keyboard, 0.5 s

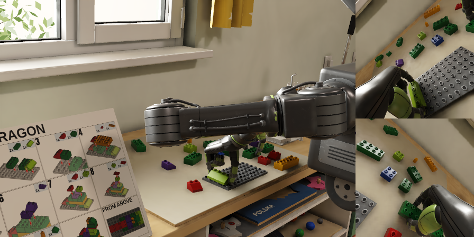R 276 530 1459, 1 100 0, -72 1 69, 14, tips 14 27 124, 15 68 125, 6 45 63, -10 43 56, -22 42 51. L 152 524 1228, -1 100 0, 71 1 -71, 38, tips 14 -11 124, 15 -84 126, 6 -45 62, -10 -43 56, -22 -42 51. Base. Camera 558, 2 28 96, 100 -6 0

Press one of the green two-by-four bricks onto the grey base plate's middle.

R> x14 L> a1 r7 x15
